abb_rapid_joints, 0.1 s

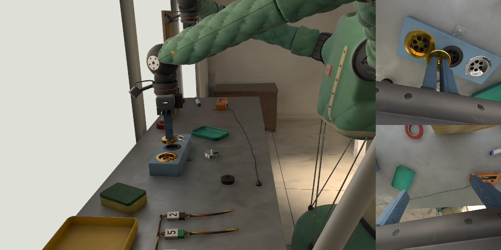R joints 110 29 -87 101 109 -98 74, 715 -3 274, 0 0 -100, 0 -100 0, 110. L joints -46 133 35 99 117 -68 33, 792 400 95, 0 -1 -100, 0 -100 1, 7. Torso joints 487. Camera 723 1267 407, 2 -95 -32, -100 0 -6
T_ROB_R: MoveAbsJ [109.8,28.6,-87.4,100.7,109.0,-98.3,73.9], vmax, fine, tool0;
T_ROB_R: g_MoveTo 110.0;
T_ROB_L: MoveAbsJ [-46.3,132.7,35.3,99.0,116.6,-68.0,32.7], vmax, fine, tool0;
T_ROB_L: g_MoveTo 6.9;
Set_torso [487.1];

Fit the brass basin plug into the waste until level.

T_ROB_L: MoveAbsJ [-46.5,131.1,34.5,97.1,116.0,-68.5,29.8], vmax, fine, tool0;
T_ROB_L: g_MoveTo 0.0;
